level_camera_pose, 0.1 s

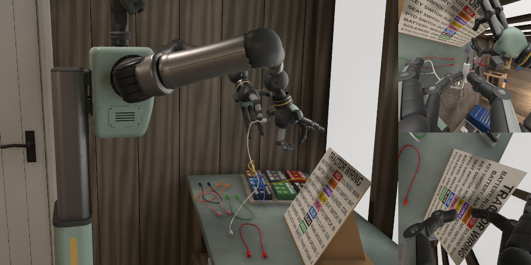R 319 309 1384, 35 93 14, 77 -37 52, 22, tips 0 -21 129, 23 103 129, 0 19 131, -23 103 129. L 209 239 1498, 26 63 -73, 2 -76 -65, 4, tips 0 13 144, 23 -78 145, 0 -9 146, -23 -89 140. Base. Camera 606, 0 19 98, 100 -1 0
R580577596535593514577463552022t500500500i500500500m500500500r500500500 L552560625526563427502424435004t500500500i500500500m500500500r500500500 B500500500

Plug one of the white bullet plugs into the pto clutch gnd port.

R580577596535593514577463552021r500499500 L559570633529564428512423437000t500474486m500538474
